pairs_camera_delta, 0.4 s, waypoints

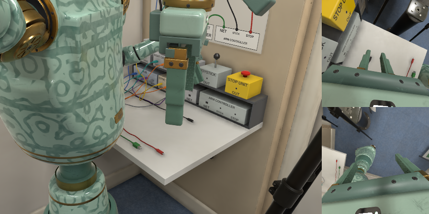R 29 -15 407, -4 90 42, -21 41 -89, 110. L 156 -112 1202, 37 92 11, -59 33 -74, 29. Base. Camera 611, 4 -90 -43

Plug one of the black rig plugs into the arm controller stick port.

R: position x=+0 y=+0 z=+0 | L: position x=-34 y=+121 z=+90 rotation rx=-0.3 ry=+7.5 rz=+3.8
